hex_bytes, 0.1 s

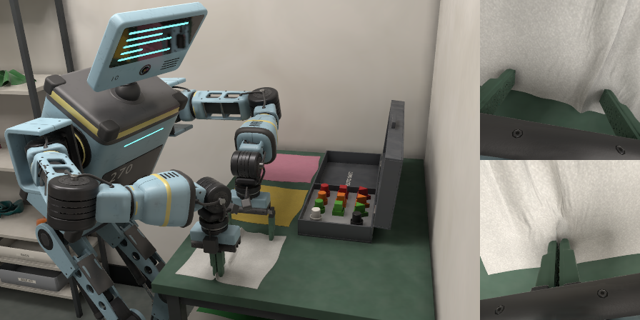R -87 704 1025, 1 100 1, 96 0 -29, 2. L -5 704 1199, 1 100 1, -96 0 29, 110. Base. Camera 718, -2 37 93, 100 5 0

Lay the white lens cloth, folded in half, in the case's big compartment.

800800800800800800FFF7FD8057E1809808802000800800800
